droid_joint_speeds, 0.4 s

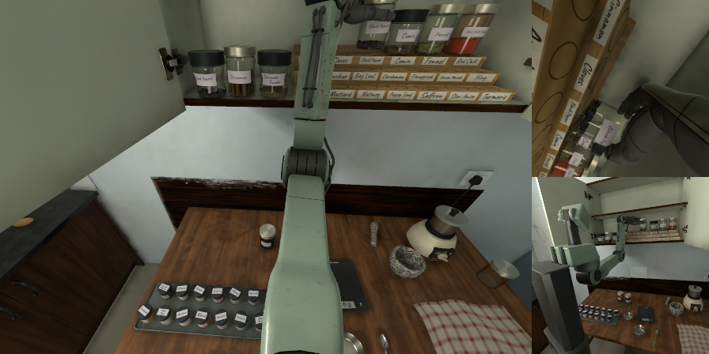R joints -14 87 78 -27 -78 -74, 844 42 924, 65 -75 -12, 76 64 10, 70, tips 20 11 149, 27 99 150, 5 101 150, -16 104 146. Torso joints 671. Base. Head 24 38. Camera 109 35 904, 72 32 -62, 40 -92 0

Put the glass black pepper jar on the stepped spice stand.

[0.04, 0.20, -0.65, -0.03, 0.29, 0.24, 0.52, 0.000, 0.000, 0.000, 0.000, 0.000, 0.000, 0.000, 0.000, 0.000, 0.000, 0.000, 0.000, 0.000, 0.000, 0.000, 0.000, 0.00, 0.00]
